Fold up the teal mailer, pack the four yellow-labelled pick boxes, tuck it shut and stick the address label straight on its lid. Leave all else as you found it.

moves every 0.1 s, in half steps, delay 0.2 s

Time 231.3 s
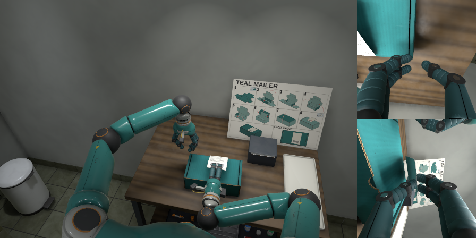C541 R523716421524514596503401513000t500494644i512507646m488507646e582693365 L495715451502600503402501521018t500518645i512483646m488483647e429663413

hold
hold
hold
R502510500491498504500 L535506490
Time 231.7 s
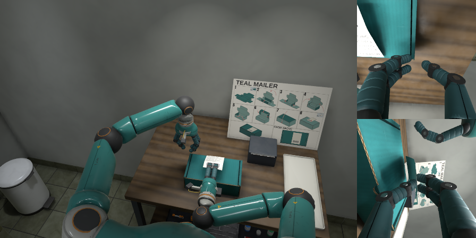C541 R521716421523514596503401514000t500494644i512507646m488507646e581693366 L496715450501600503402500522018t500518645i512483646m488483647e430663413

R502520500480498506500 L573512478e562498498
R502522499478500505500 L591516472
R500518498481500504500 L588518473
R499516498485500505500 L578526475
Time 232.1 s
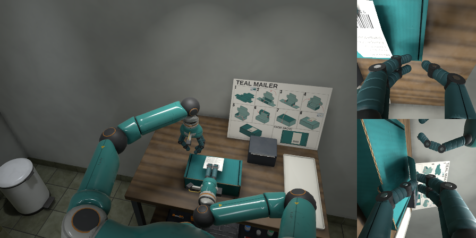C541 R521719421522522595505402521000t500494644i512507646m488507646e582694365 L503717448501600503402500522018t500518645i512483646m488483647e437663413

R499510498489498504500m500491496 L569526479
R500504500494498501500 L548528487
L529530490
R500500500 L511532496
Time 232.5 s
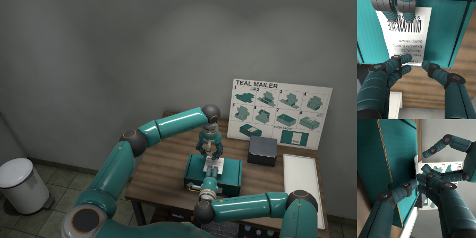C541 R521722421521533592508406532000t500494644i512507646m488507646e583694364 L521722443500600503402500522018t500518645i512483646m488483647e453665410

L502528499
L498520500
Lt500500501
Lt500501501
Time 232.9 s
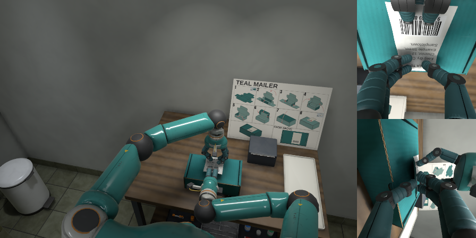C541 R521722421521534592507406533000t500494645i512507646m488507646e583694364 L525726441501600504402500522018t500518645i512484646m488483646e456668409

Lt500497499i500501500m500503499
Rt500506497i500494497m500494497 Lt500494498i500504499m500505498
R500496500t500502499i500498499m500498499
R500494502t500499500i500501500m500501500 Lt500493498i500505499m500505499
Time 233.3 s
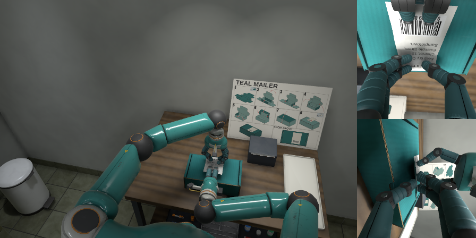C541 R521723420521534592508406533000t500494645i512507646m488507646e583694364 L525726441501600504402500522017t500518645i512484646m488484646e457668409

R500492500t500498500i500502500m500502500
R500492500t500497500i500504500m500504500 Lt500498500i500503500
R500494500t500496500i500505500m500505500 Lt500501501i500499501m500498501
R500494500t500493499i500507500m500507500 Li500498501
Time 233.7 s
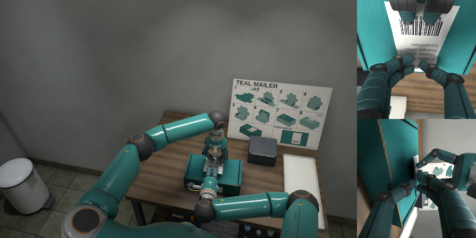C541 R521722421521534592508406533000t500491645i512508646m488507646e583694364 L525727441501600504402500522008t500513643i512488644m488489644e457668409

R499496498t500493499 Lt500503502i500497502m500497502
R499498496t500494499e497496505 Lt500504502i500496502m500496502
R497500493e497496505
R498500491 Lt500505502i500495502m500495502
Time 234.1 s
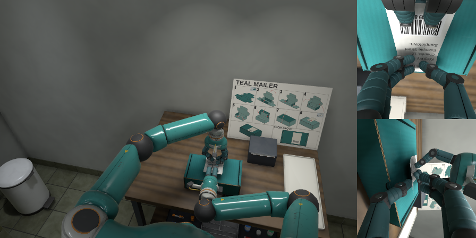C541 R521721420521534592508406533016t500481646i512515646m488514646e583693365 L525727441501600504402500522007t500513643i512489644m488489644e456668409

R498500491t500502499m500501500
R496500489t500504499
R496500489t500505498 Lt500506502
R496500489498500501500t500506498 Lm500495502
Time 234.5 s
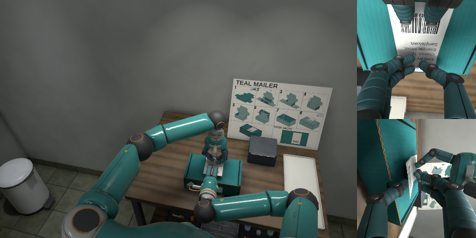C541 R521721420521534592507406533021t500477646i512515646m488515646e583693365 L525727441501600504402500522007t500513643i512489644m488490644e456668409

R496500489t500507498 L498516501t500504502m500495502
R496500489t500507498
R495500487t500507498
R495500487t500507498
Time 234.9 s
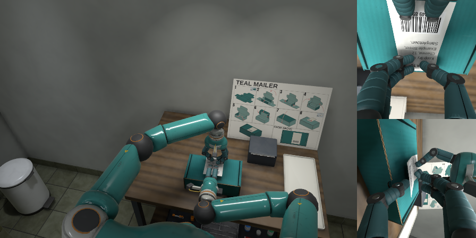C541 R520721419521534592508406533019t500479646i512515646m488516646e583693365 L525727441501600503402500522009t500514643i512488644m488489645e456668409

R495500487
R495500487t500506497
R495498487t500506497
R495498487
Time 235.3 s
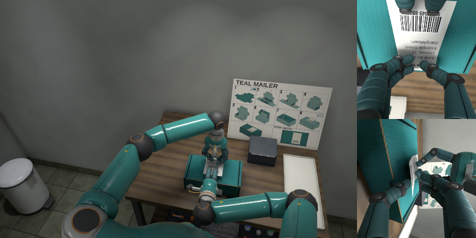C541 R520721418521534592508406533017t500482646i512515646m488516646e582694365 L525727441501600503402500522010t500515643i512487645m488488645e456668409

R495500487t500501499
R497502493t500497501
R499502496t500496502
R499500494
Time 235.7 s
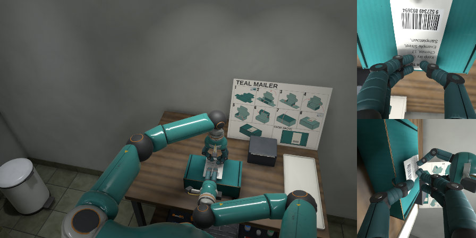C541 R519720415521534592508406533011t500487644i512515646m488516646e582695365 L525726441501600504402500522011t500515643i512487645m488487645e457668409

R499500494
R497500493
R497502493
R499502494
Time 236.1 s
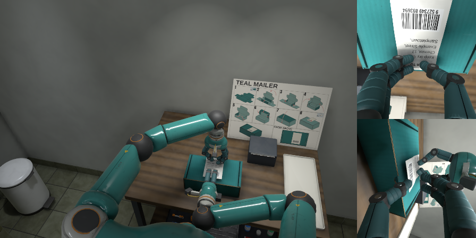C541 R519720413521535591508406534015t500483645i512515646m488516646e581695365 L525726441501600504402500522011t500515643i512487645m488487645e456668409

R499500496
R499500496
hold
hold
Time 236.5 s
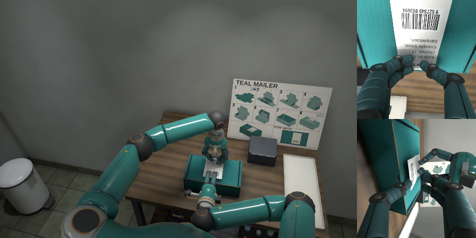C541 R518720411521535591508406534015t500483646i512515646m488516646e581696365 L525726441501600504402500522011t500515643i512487645m488487645e456668409

hold
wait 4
R530494497500488500500t500497500i500504500m500503500e549472485 L500500502
R560488491500476500500t500496500i500505500m500504500e600446459 L498488500
R573482486500468500500t500494500i500506500m500506500e624428434 L490486498500502500500
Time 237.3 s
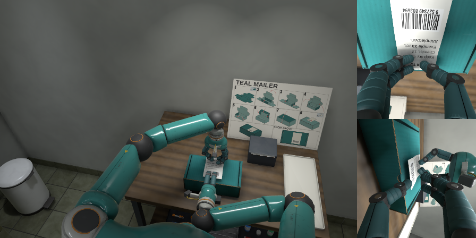C541 R520720411518534592507406534016t500483646i512516646m488516646e585694364 L525726441501600503402500522012t500515644i512486645m488486645e457668409

R568482483500466500500t500496500m500504500e622420417 L481492495t500501501i500498501m500498501
R552486487500472500500t500494500i500506500m500507500e594430423 L482506498m500499500
R534490494500478500500t500495500m500505500e556422455 L492512500m500499500
R530494497500482500500e524384493 L498516500
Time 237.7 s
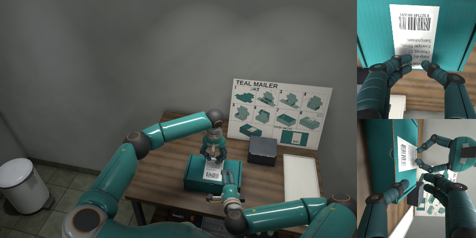C541 R534716408497534594499406534029t500477646i512522646m488522646e609679348 L522724441501600504403500523018t500518645i512483647m488484647e453667410

R531492497500484500500e504360507 L500514502
R542490497498482500500t500496500i500504500m500504500e508372481 L500514500
R562488498498474500500i500504500e539406419
R577488497498466500500t500494500i500506500m500506500e559440368 L500508500
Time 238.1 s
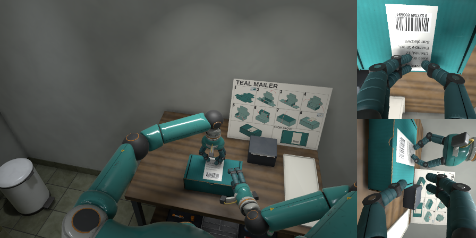C541 R541714407484533593494406533037t500472646i512526646m488527646e612652346 L522726441501600504403500523018t500518645i512483647m488483647e453668410

R581486496500462500500i500505500m500505500e555462353 L500498500t500501500
R573488496500466500500t500495500i500506500m500506500 L499490496
R556494499498476500500t500495500i500505500m500505500 L495488487
R539498501498482500500i500504500 L493496478
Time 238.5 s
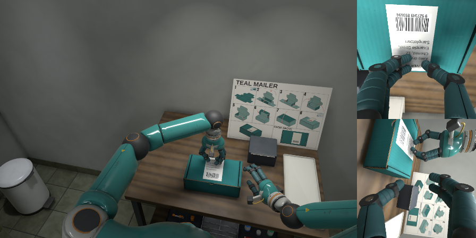C541 R555711407464533587488406531048t500467646i512532647m488532646e621644324 L522726441501600503403500523019t500518645i512483647m488483647e453668410

R532498503498484500500e509512459 L494502474
R533498501500486500500e506514464 L494502474e485498503
R527500500500490498500e503510476 L494508480e487498501
R514498501 L500516492
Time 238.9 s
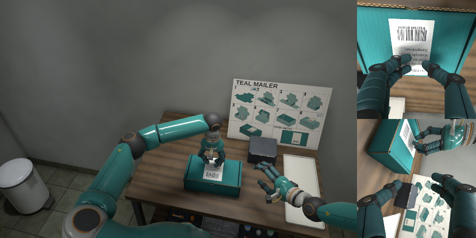C541 R564710407451534580483406529056t500463646i512536646m488536646e625646308 L520725435501600503403500523019t500519645i512483647m488483647e449668411

L499528496
L500514502
L500506502
L500494502
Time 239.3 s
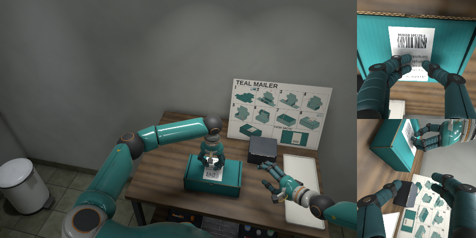C541 R566710406450534580482406529056t500463646i512536646m488536646e625646307 L520726434501600504403500523019t500519645i512483646m488483646e448669411

L493490478m500499500
L484492435t500499500
L482506428
L490520463
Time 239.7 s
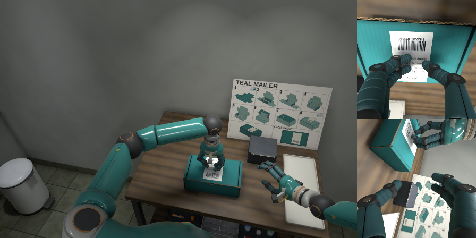C541 R566710407450534579482406529056t500463646i512536646m488536646e625646307 L519725428501600504403500523019t500519645i512483647m488483647e445669411

L497522493
hold
L500506500
L500494500
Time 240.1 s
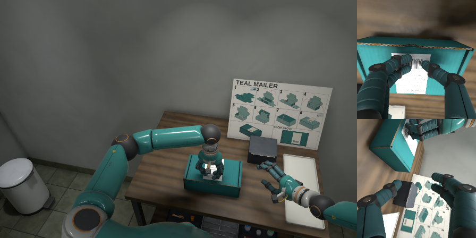C541 R566710406450534580482406529056t500463646i512536646m488536646e625646307 L518727423501600504403500523018t500518645i512483646m488482646e443670411

L511488498
L528490494
L530504493
L517518496
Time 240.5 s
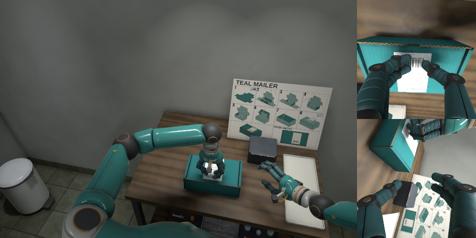C541 R566710407450534579482406529056t500463646i512536646m488536646e625646307 L519725423501600503403500523019t500518645i512483647m488482646e444670412

L504520501
L498514501
R500502500 L498506501
L498494501m500501500e498490501
